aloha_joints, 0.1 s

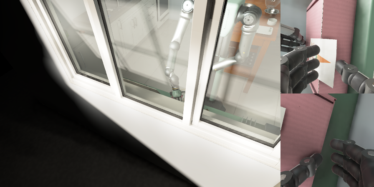R joints 26 8 -33 61 -42 -39 41, 600 -6 101, 30 42 -86, 78 40 47, 12, tips 0 -16 145, 23 13 146, 0 13 146, -23 14 147. L joints -3 10 -72 70 55 -8 32, 419 -5 76, 91 -15 -39, -40 -3 -92, 23, tips 0 21 145, 23 -20 146, 0 -20 147, -23 -21 147. Torso joints 898. Base. Camera 1530 461 1365, -49 -48 -72, -61 79 -11
[-0.050, 0.169, -1.251, 1.227, 0.962, -0.134, 0.554, 0.19, 0.000, 0.021, 0.145, 0.023, -0.020, 0.146, 0.000, -0.020, 0.147, -0.023, -0.021, 0.147, 0.457, 0.145, -0.571, 1.067, -0.729, -0.683, 0.707, 0.10, 0.000, -0.016, 0.145, 0.023, 0.013, 0.146, 0.000, 0.013, 0.146, -0.023, 0.014, 0.147, 0.898, 0.000, 0.000, 0.000]

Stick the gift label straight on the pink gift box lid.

[-0.040, 0.145, -1.224, 1.108, 0.930, -0.077, 0.620, 0.18, 0.000, 0.020, 0.144, 0.023, -0.021, 0.147, 0.000, -0.020, 0.147, -0.023, -0.020, 0.146, 0.429, 0.157, -0.574, 1.100, -0.722, -0.689, 0.711, 0.15, 0.000, -0.023, 0.147, 0.023, 0.013, 0.146, 0.000, 0.013, 0.146, -0.023, 0.013, 0.146, 0.898, 0.000, 0.000, 0.000]
